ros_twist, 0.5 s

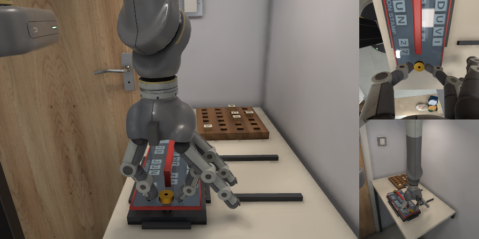R 375 -187 64, 0 0 -100, 96 -27 0, 27, tips 0 -27 175, 30 117 164, 0 24 178, -30 116 164. Camera 347 -590 354, 13 92 -36, 99 -16 -4

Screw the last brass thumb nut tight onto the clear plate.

twist: {linear: {x: 0.000, y: 0.002, z: -0.001}, angular: {x: 0.00, y: 0.00, z: 1.64}}
gripper: {position: 0.023}
thumb: {thumb_x: 0.000, thumb_y: 0.001, thumb_z: 0.000}
index: {index_x: 0.000, index_y: 0.018, index_z: -0.014}
middle: {middle_x: 0.000, middle_y: -0.001, middle_z: 0.003}
ring: {ring_x: 0.000, ring_y: 0.019, ring_z: -0.014}
